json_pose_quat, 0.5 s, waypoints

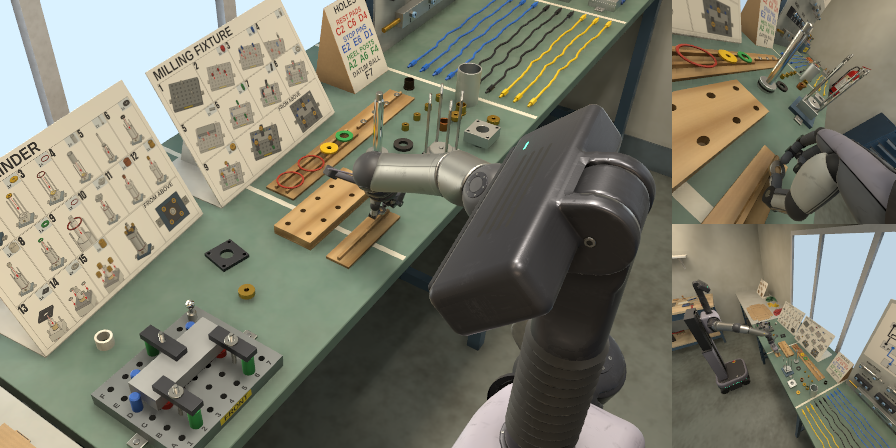R 557 -549 871, 15 -1 -99, 0 -100 1, 8, tips 15 24 91, 15 52 92, 5 37 55, -9 35 49. Base. Camera -36 446 1819, 44 -62 -65, -82 -57 -1
{"arm": {"position": [0.557, -0.549, 0.871], "rotation": [0.006, 0.997, -0.001, 0.076], "gripper": 0.008, "thumb": [0.015, 0.024, 0.091], "index": [0.015, 0.052, 0.092], "middle": [0.005, 0.037, 0.055], "ring": [-0.009, 0.035, 0.049]}, "base": [0.000, 0.000, 0.000]}

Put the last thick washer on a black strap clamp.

{"arm": {"position": [0.589, -0.364, 0.913], "rotation": [0.002, 0.966, 0.258, 0.001], "gripper": 0.000, "thumb": [0.015, 0.027, 0.089], "index": [0.016, 0.048, 0.090], "middle": [0.005, 0.037, 0.056], "ring": [-0.009, 0.034, 0.049]}}
